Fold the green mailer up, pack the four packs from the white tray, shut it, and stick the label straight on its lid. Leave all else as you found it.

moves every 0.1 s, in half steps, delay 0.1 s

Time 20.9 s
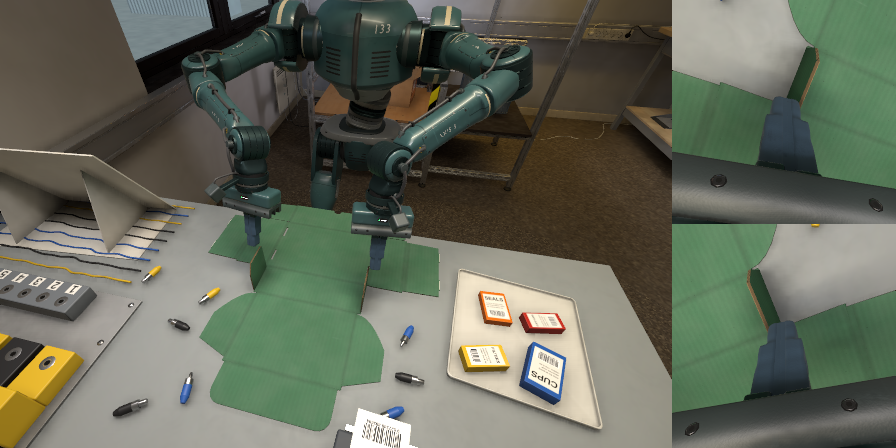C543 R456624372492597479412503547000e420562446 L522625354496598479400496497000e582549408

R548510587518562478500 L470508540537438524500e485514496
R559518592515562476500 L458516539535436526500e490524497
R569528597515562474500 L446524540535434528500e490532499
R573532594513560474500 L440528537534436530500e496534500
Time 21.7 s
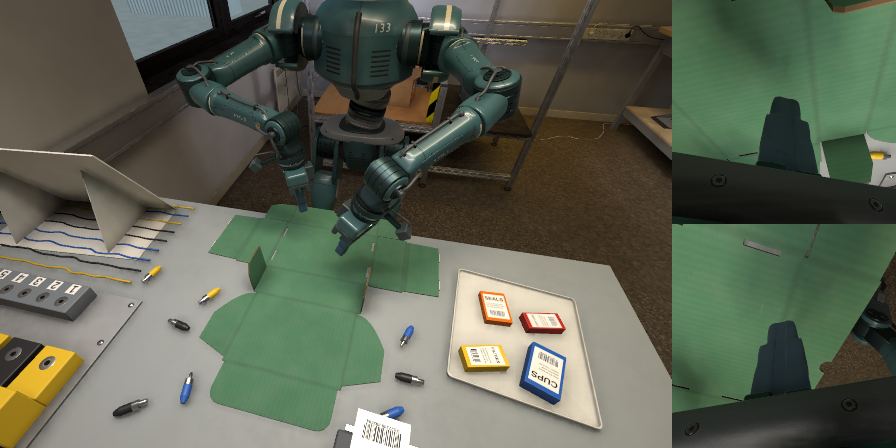C543 R483634410517598495484508598000e412574455 L500634369460591509451487414000e580562407

R565530579511552477500 L449522528527446527500
R554524564508542483500 L456518523523454524500
R547520555508538485500e503554524 L464516518520460520500
R531514539507526489500e505558526 L475510511516472514500
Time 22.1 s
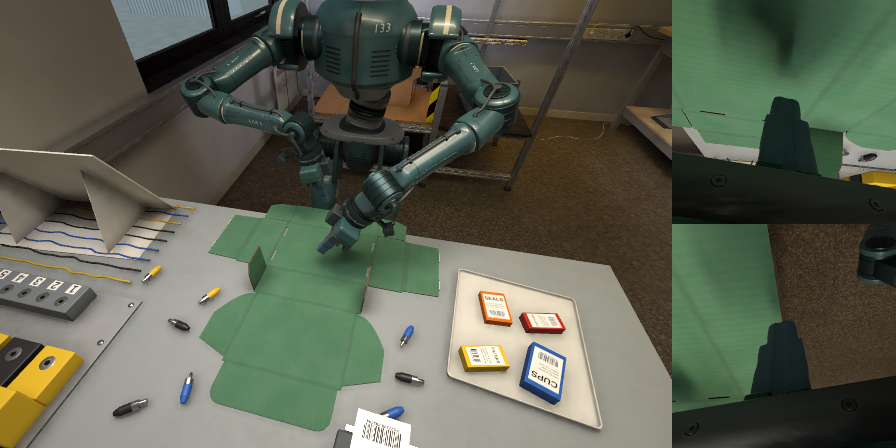C543 R495639425528596493518502598000e411582459 L490638374442581506486498401000e582568408

R514508519503512494500 L489506505
R502502502
hold
hold
R500510498 L500510500
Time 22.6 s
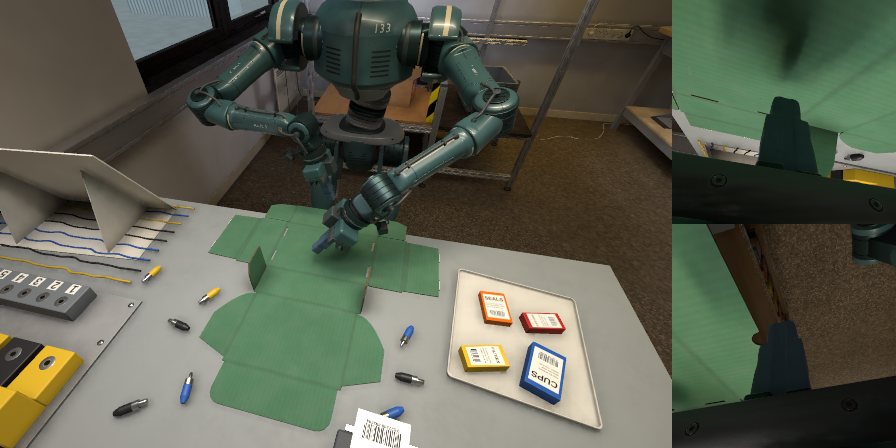C543 R497640427530595493523500597000e412587462 L489639375440580505492500400000e583569409

R500522496 L500526500
R500526496 L500534500
R498520496 L500534500e494514505
R497516494 L500530500e492512503
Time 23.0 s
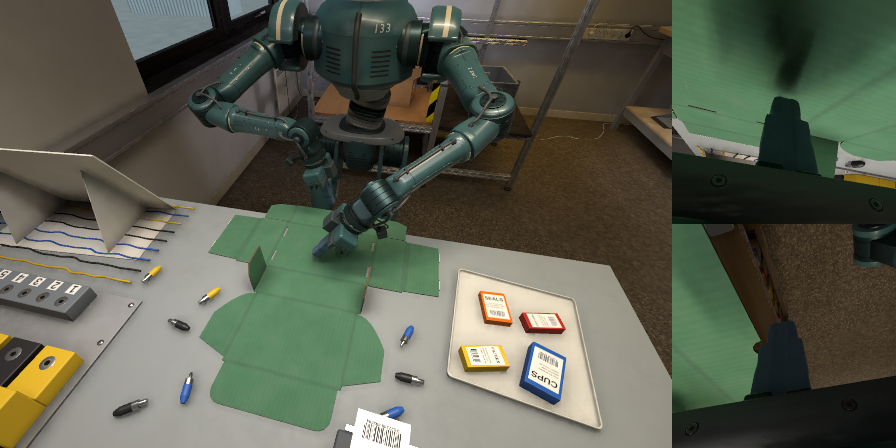C543 R497644426530595493523500597000e412589462 L489644375440580506491500400000e581572409

R499514494 L500528500
R499510490 L502528500
R496506484
R494504479 L502528500
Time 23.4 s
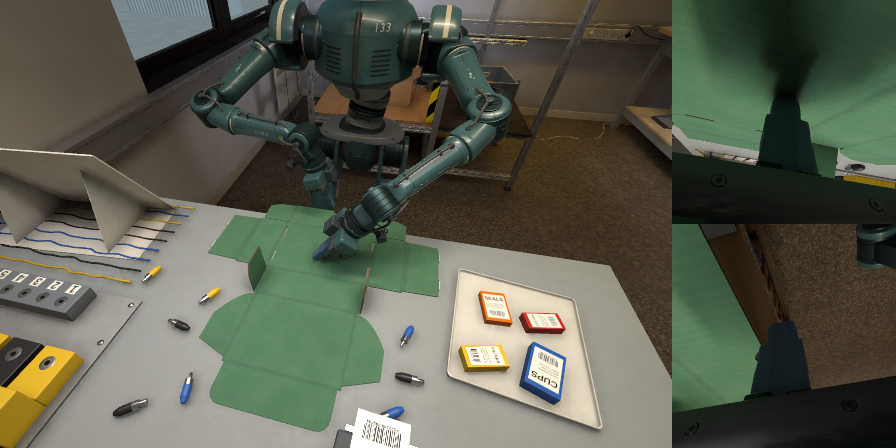C543 R497646425530595493523500597000e413589462 L489645375438579505491500400000e581573409

R496500478
R496500484
R497500490
hold
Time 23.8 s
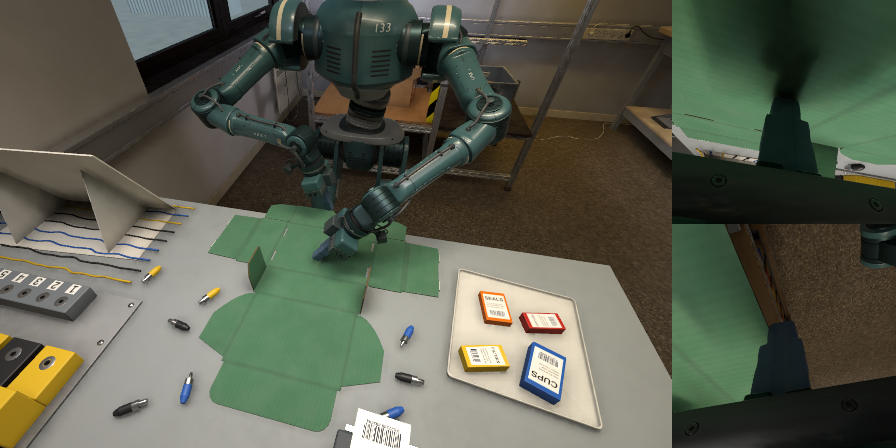C543 R496647423530595493523499597000e413589462 L489645375438578505492500400000e581574409

hold
R496496486
R496492482
R496484482498502500500
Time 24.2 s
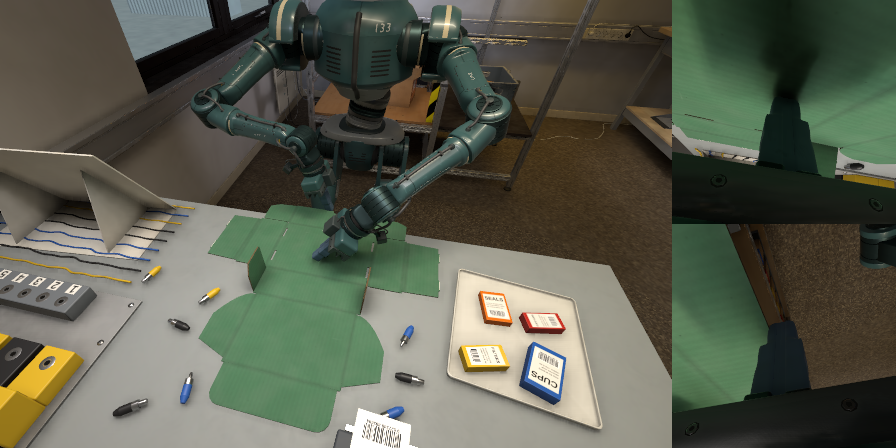C543 R496646422531595494523499597000e413589461 L489645375438578505492499400000e581574409

R496476484 L503528506502500496500
R494468481
R493464477
R493462473 L503528506
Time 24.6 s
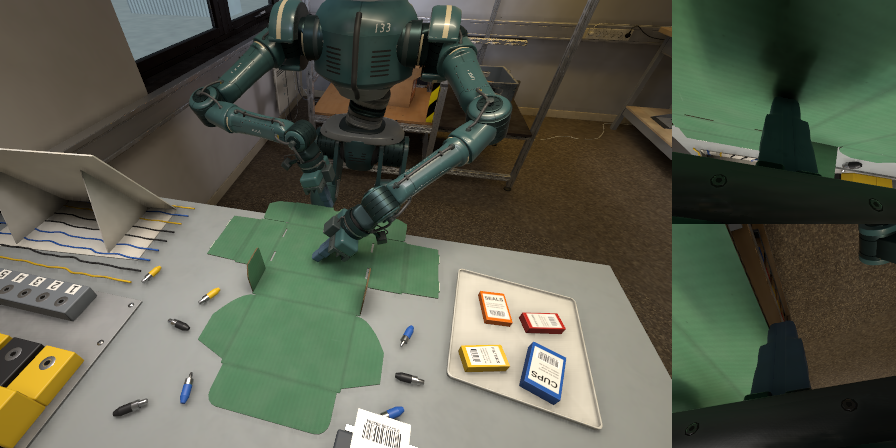C543 R495641421530595495523498597000e413587460 L489645374438578504492499400000e581573409

R492462469
R492466465
R492468461
R489474457e504478485
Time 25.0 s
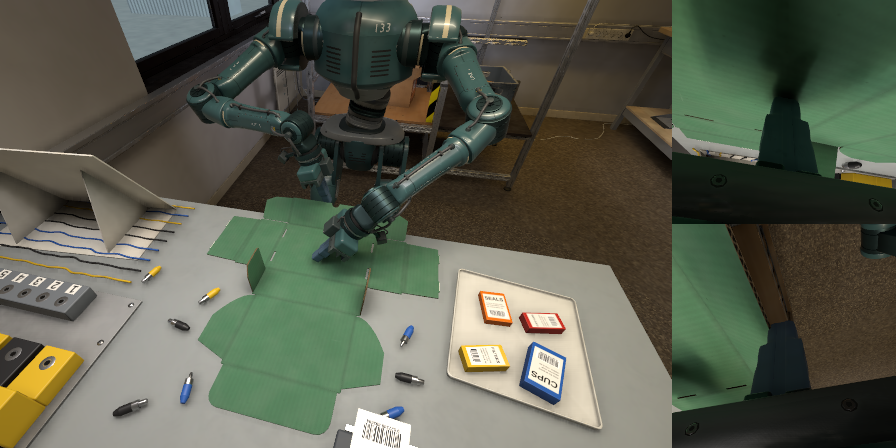C543 R494633416530595494523499597000e413583458 L489645374438578504492499400000e581573409

R489480455
R488490451
R488502449
R486512447
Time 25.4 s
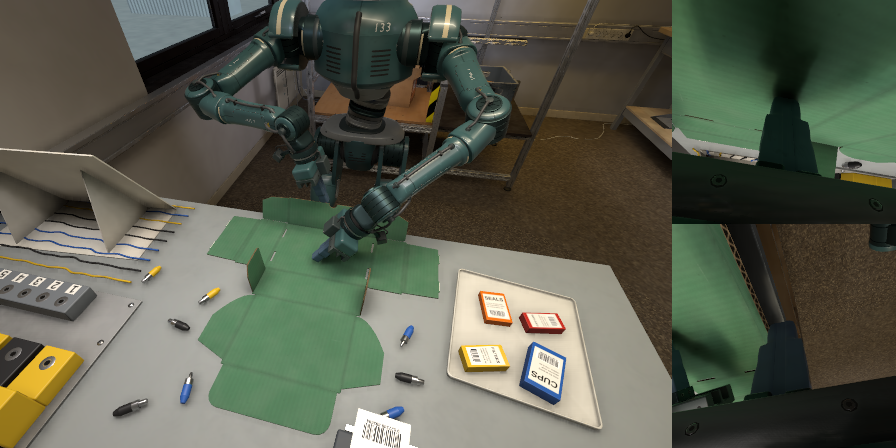C543 R493630408531595494523499597000e415580455 L489645374438578504492499400000e581573409

R484518445
R483520442
R483522440
R484534445
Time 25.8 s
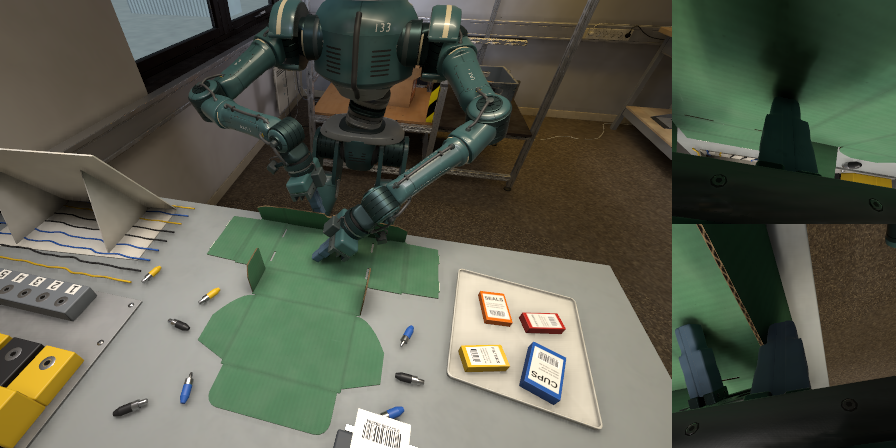C543 R490633397531595493523499597000e419581452 L489645374438578504492499400000e581573409

R487544455
R488540465
R489532477
R496508500
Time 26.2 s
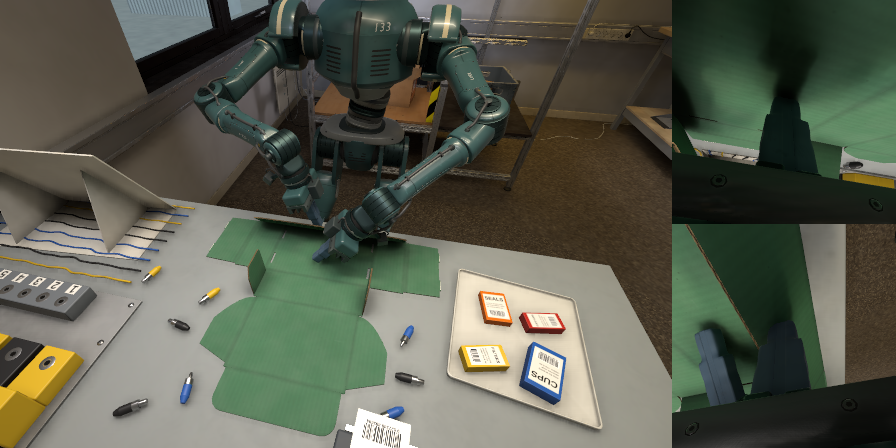C543 R489636392531595494523499597000e421582451 L489645374438578505491499400000e581574410

R506476532e479486508
R512470555e472486515
R515472565e472490517
R511486545
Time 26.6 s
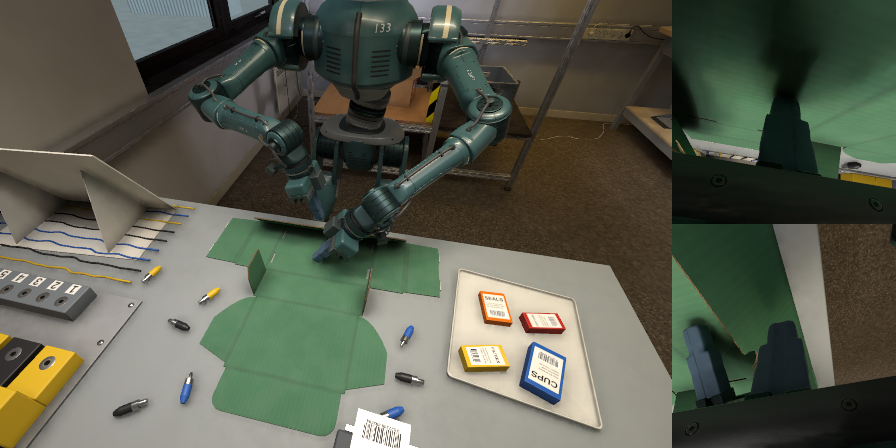C543 R491631402530595492524500597000e416580454 L489645374438578504492499400000e581573409

hold
R500502500
hold
hold
hold
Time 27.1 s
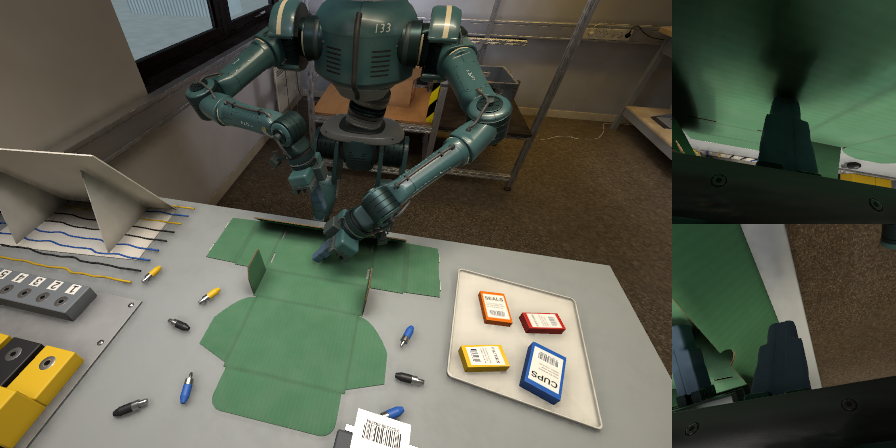C543 R492630404530595493523500597000e416580454 L489645374438579504492499400000e581573409

R500502496
hold
R500502496
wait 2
L500510502503502492500
L501490494502502486500
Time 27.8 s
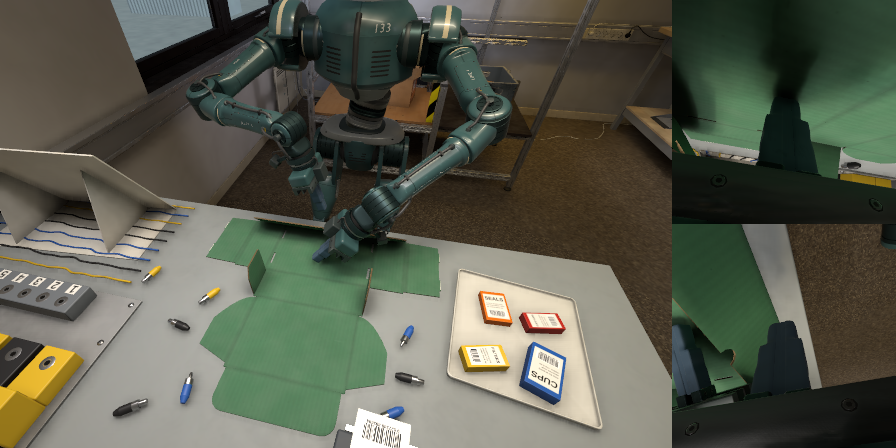C543 R492630404530595493523500597000e416580454 L489645374438579504492499400000e580573409

L502470486500502486500
R500498504500500502500 L504452481498502486500
R503488528501496508500 L513446490498506480500
R500476550504494514500 L528444501497510474500
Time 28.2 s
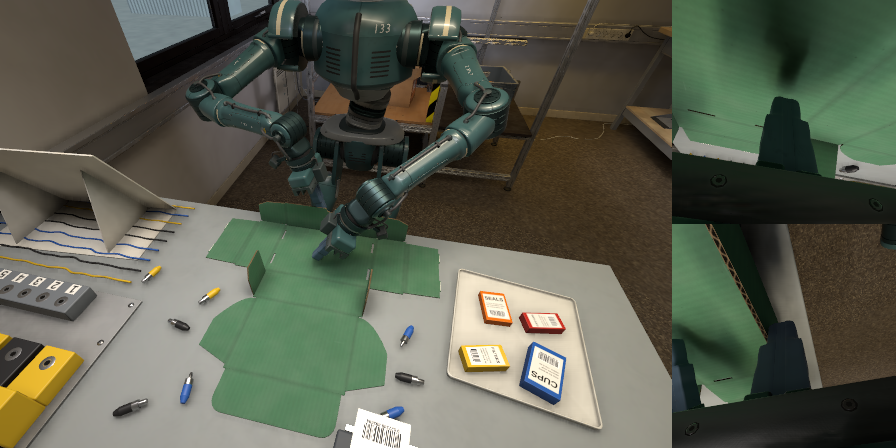C543 R492630405529595493523500597000e416579454 L490639371448585505490500400000e577565408

R471468544504496520500 L560442515495514470500e522424496
R440468523504498522540 L594440528494512466540e549412503
R420476507504500520540 L609454542494510466540
R414484504504500518540 L615470553494506466540
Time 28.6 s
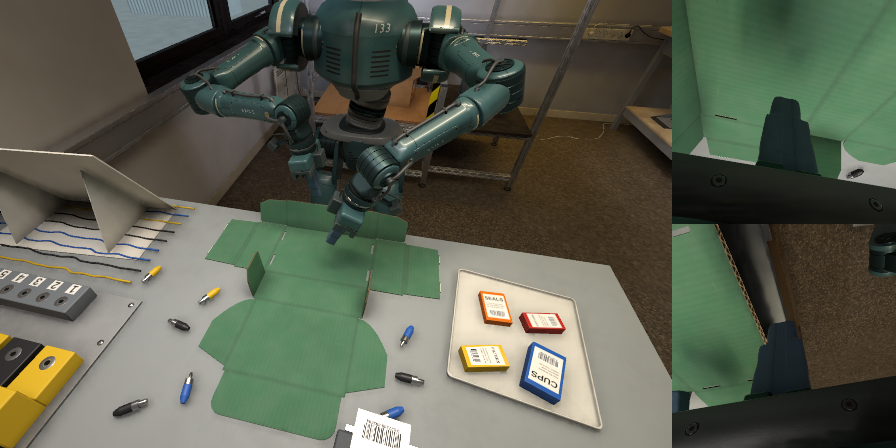C543 R484624412516599496520501598006e411573456 L504626375468595505482500402003e586549408

R414492502504500516540 L616486561496504468540
R412496502504500516537 L618492565497502470539
R411500500504500514500e469480530 L619500569495502470500e568458531
R415502500504500514500e471480527 L610504568495500472500e558462530
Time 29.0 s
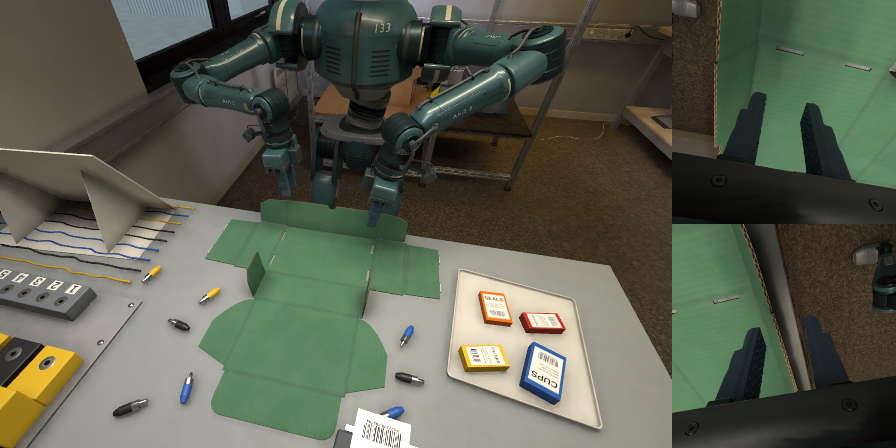C543 R465622412505600499520500598042e404570462 L528623387489599502479500402039e601539413

R448502500 L569504544498500482500
R480502500500500504500 L528502517
hold
L500502500
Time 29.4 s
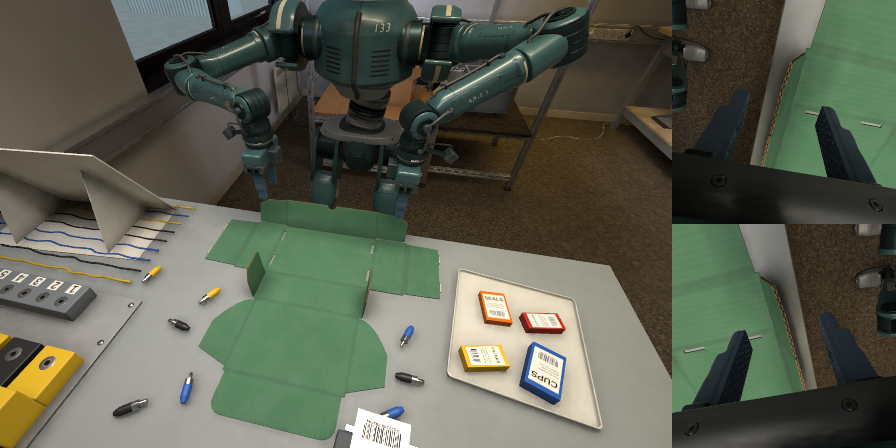C543 R456622412501600500520500598056e402568465 L540623395499600500479500402055e606536416

hold
hold
R502498500
hold
hold
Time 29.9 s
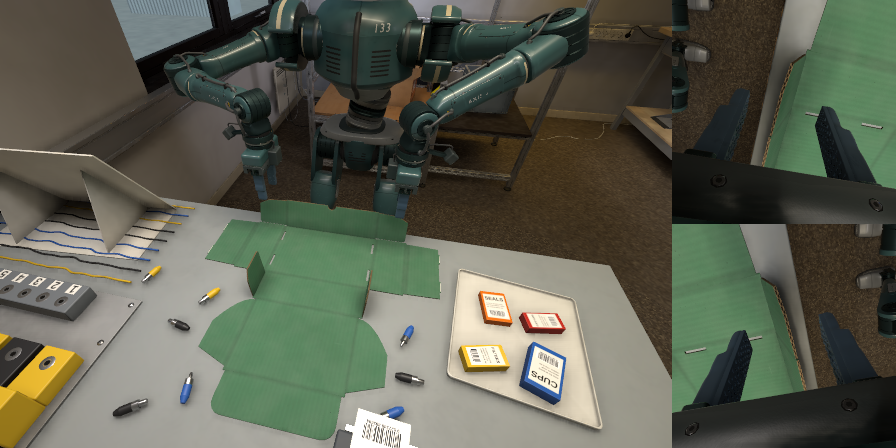C543 R456622412500600500520500598056e402568464 L540623395500600500479500402055e606536416

R500500502
hold
hold
R497540490500500500494 L497538492500500500495
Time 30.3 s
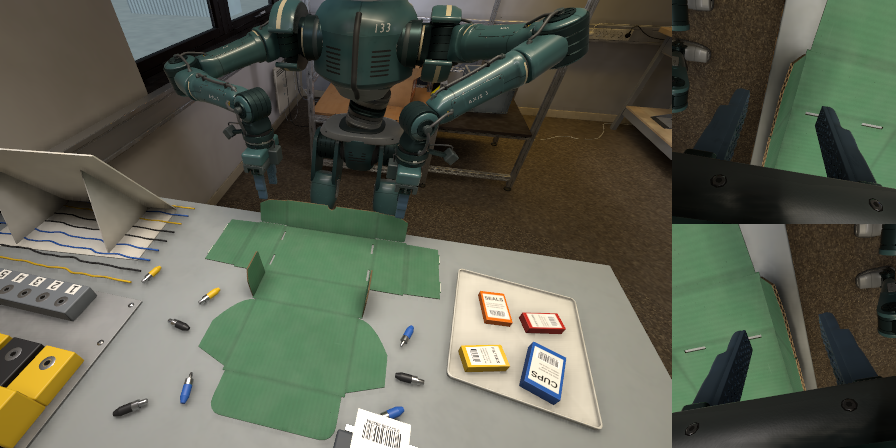C543 R457622413500600500520500598056e402568464 L540623395500600500479500402055e606536416

R496576482 L496576484
R496592480 L496590482
R496578484500500500460 L496578484500500500460
R497546492500500500460 L499546492498500500460
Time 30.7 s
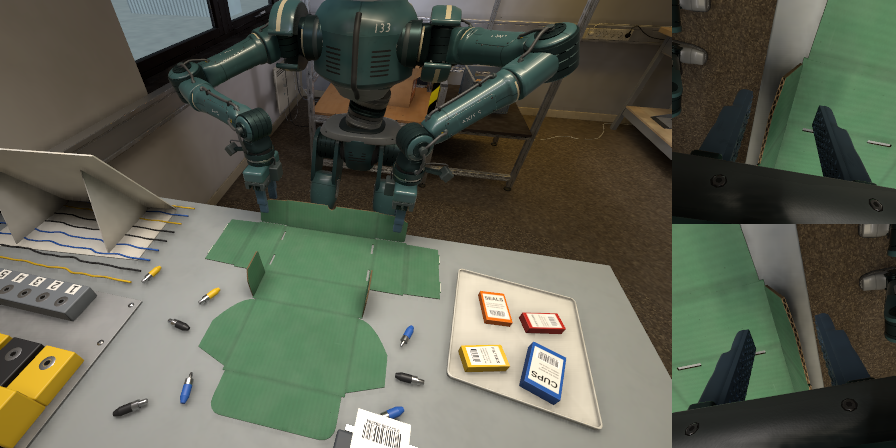C543 R456636409500600500521500598046e404575464 L540637392500600501479501402046e601545412

R500516498500500500460 L500516498498500500460
L500500500500500502467
hold
hold
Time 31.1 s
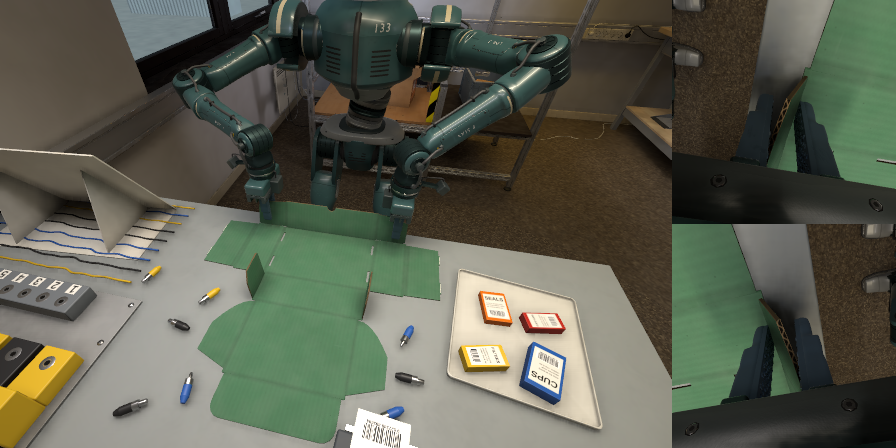C543 R456640409500600500520500598006e405576464 L540641391499600501479500402006e601547412

hold
hold
hold
hold
R500502498500496500500 L500500498500504500500
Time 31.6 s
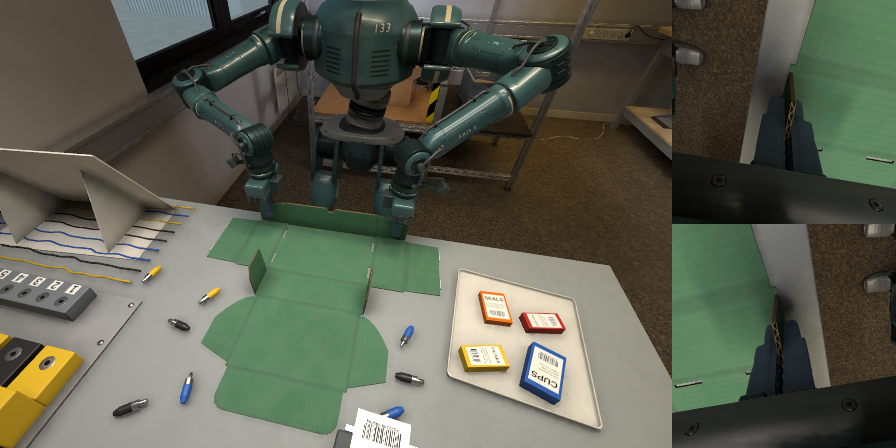C543 R456640409500600500521500598002e405576464 L540641391499600501479500402002e601547412

R499502490500476500500 L497500490498522498500
R498502480500452500500e508490485 L492500481498548498500
R502502468500422502500e517484474 L484500470498578498500
R507502459500402502500 L476500463498598498500
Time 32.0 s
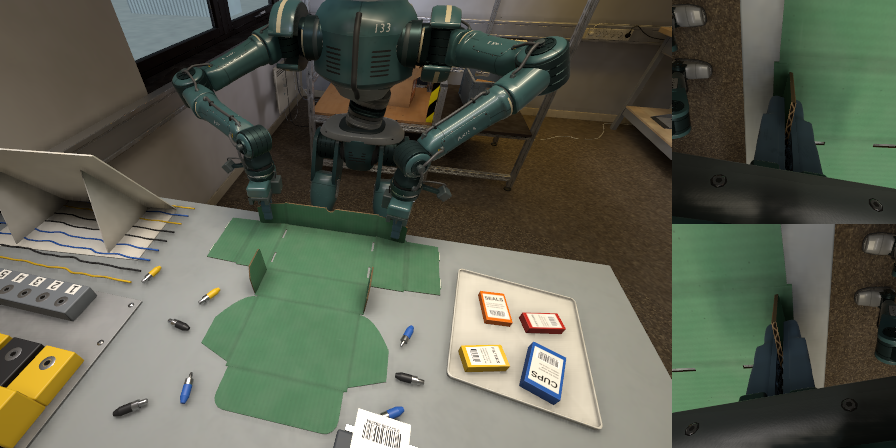C543 R455640405500600500489500599002e406574461 L538641388499600501449501414002e599548411

R517502454500390502500 L466500464496608498500
R523502457500390502500 L460500468496610498500
R532502462500390500500 L455500477496612498500e456508489
R537502468500390500500 L454502483496610500500e459508491
